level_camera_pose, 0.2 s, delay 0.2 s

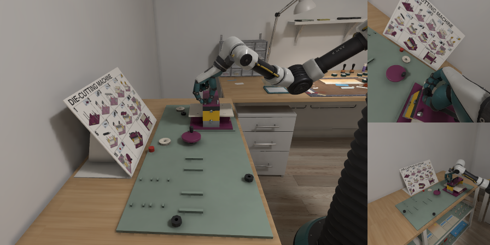R 73 311 841, -1 100 -2, -99 -1 14, 16, tips 13 29 124, 24 60 125, 5 61 125, -10 43 56, -22 42 51. Base. Camera 455, -2 44 90, 100 4 0
R518578460499600498401499514016t500500500i500500500m500500500r500500500l500500500 B500500500

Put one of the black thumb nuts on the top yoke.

R518578460499600498401500514015t500499500i500501500m500501500
